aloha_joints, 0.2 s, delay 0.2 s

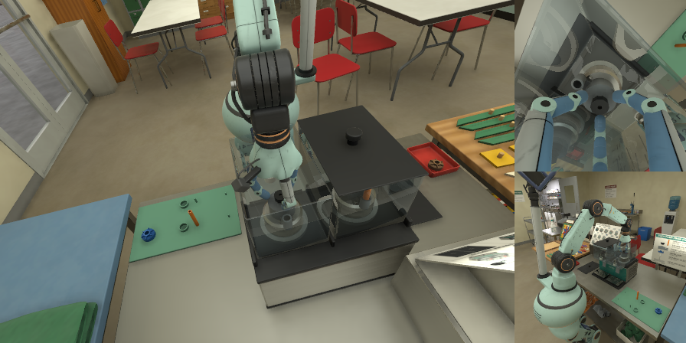R joints 8 28 83 1 61 164, 538 -75 1008, 0 0 -100, -99 -12 0, 42, tips 0 -29 146, 25 15 147, -25 14 146. Torso joints 269. Base. Camera 868 -132 1418, -71 5 -70, 21 97 -15
[0.138, 0.483, 1.455, 0.021, 1.060, 2.870, 0.29, 0.000, -0.029, 0.146, 0.025, 0.015, 0.147, -0.025, 0.014, 0.146, 0.269, 0.000, 0.000, 0.000]

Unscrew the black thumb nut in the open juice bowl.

[0.137, 0.482, 1.456, 0.021, 1.060, 2.869, 0.20, 0.000, -0.022, 0.146, 0.018, 0.011, 0.147, -0.019, 0.011, 0.146, 0.269, 0.000, 0.000, 0.000]
